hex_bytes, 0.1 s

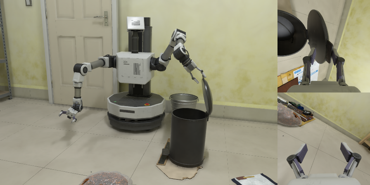R -536 667 1747, -17 8 -98, -86 -50 11, 96. L 412 331 1628, 67 74 -7, 74 -67 -8, 48. Camera 930, 0 25 97, 100 -1 0

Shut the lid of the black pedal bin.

7FF8017FF8008008000007F97267A47BF8018066ED
